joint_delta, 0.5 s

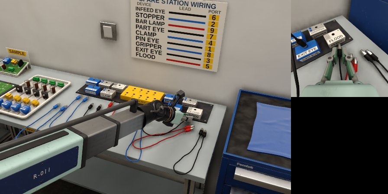R joints 13 76 121 121 -37 -22 -137, 888 -246 32, 76 -40 -51, -47 -88 0, 13. Torso joints 684. Base. Camera -130 -475 753, 79 33 -52, 39 -92 1

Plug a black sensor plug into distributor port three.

R520592496496891392426487
